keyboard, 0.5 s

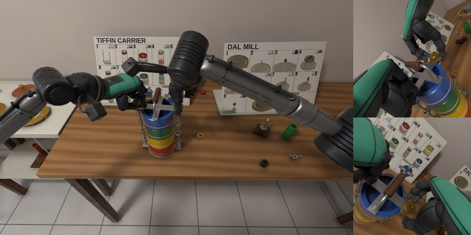R 4 323 363, 0 100 0, 0 0 100, 36, tips 14 21 124, 24 73 126, 6 72 126, -10 41 63, -22 39 58. L -100 328 369, 26 93 26, -66 36 -66, 0, tips 21 -44 80, 17 -50 125, 7 -44 75, -10 -40 66, -22 -39 59. Base. Head 0 42. Camera 540, 0 72 70, 100 0 0

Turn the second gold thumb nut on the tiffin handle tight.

R> d2 q13 x1 ring 0 -1 3 little 1 0 1
